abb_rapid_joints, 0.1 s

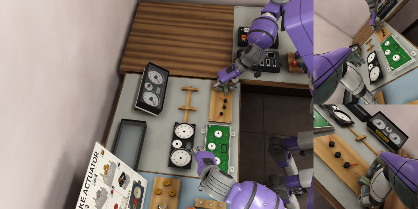R joints 135 66 -113 142 -137 62 -107, 438 -156 771, 0 0 -100, 96 28 0, 15, tips 17 26 106, 17 68 107, 6 43 74, -10 41 66. L joints 108 83 -56 99 125 -72 -69, 496 333 922, 29 -9 -95, -18 97 -14, 96, tips 15 12 123, 21 -106 124, 4 -106 125, -13 -107 122. Torso joints 255. Camera 472 863 1996, 17 -58 -80, -98 -20 -6
T_ROB_R: MoveAbsJ [134.6,65.6,-113.0,141.7,-136.7,62.5,-106.9], vmax, fine, tool0;
T_ROB_R: g_MoveTo 15.0;
T_ROB_R: Set_thumb [16.8,25.8,106.5];
T_ROB_R: Set_index [17.4,68.1,107.3];
T_ROB_R: Set_middle [6.2,43.4,74.0];
T_ROB_R: Set_ring [-10.2,40.5,65.7];
T_ROB_L: MoveAbsJ [107.8,83.2,-55.7,99.2,124.9,-72.3,-69.3], vmax, fine, tool0;
T_ROB_L: g_MoveTo 96.0;
T_ROB_L: Set_thumb [15.0,12.0,123.1];
T_ROB_L: Set_index [21.1,-105.7,124.2];
T_ROB_L: Set_middle [4.0,-106.2,125.3];
T_ROB_L: Set_ring [-12.5,-106.9,121.5];
Set_torso [255.5];

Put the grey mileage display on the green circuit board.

T_ROB_R: MoveAbsJ [134.6,65.6,-113.0,141.7,-136.7,62.5,-106.8], vmax, fine, tool0;
T_ROB_R: g_MoveTo 12.4;
T_ROB_R: Set_thumb [17.8,28.8,106.5];
T_ROB_R: Set_index [17.4,66.2,108.3];
T_ROB_R: Set_middle [6.2,43.4,74.1];
T_ROB_R: Set_ring [-10.2,40.6,65.0];
